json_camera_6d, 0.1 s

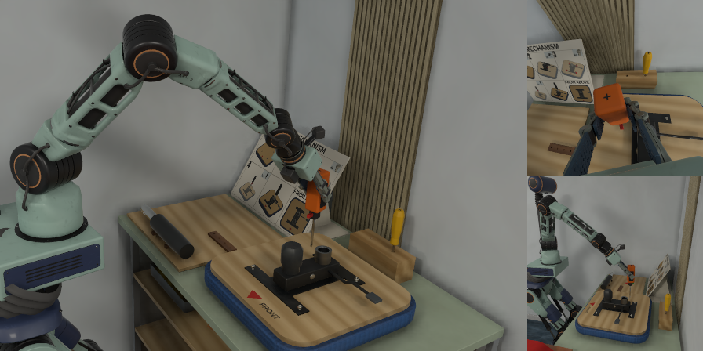R 135 41 1498, 37 51 78, 78 28 -56, 41. Base. Camera 1563, 6 -93 -37
{"arm": {"position": [0.135, 0.041, 1.498], "rotation": [0.502, -0.812, 0.297, 0.782, 0.279, -0.557], "gripper": 0.041}, "base": [0.000, 0.000, 0.000]}

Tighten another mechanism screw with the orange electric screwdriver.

{"arm": {"position": [0.091, 0.042, 1.476], "rotation": [0.442, -0.834, 0.330, 0.841, 0.257, -0.477], "gripper": 0.032}, "base": [0.000, 0.000, 0.000]}
